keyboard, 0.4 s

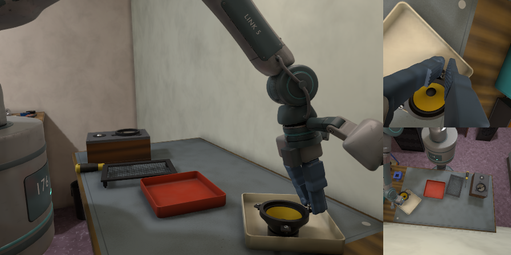R 248 276 567, 24 97 -5, 35 -13 -93, 7. Base. Camera 1140, 0 19 98, 100 2 0

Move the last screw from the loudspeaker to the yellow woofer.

> z6
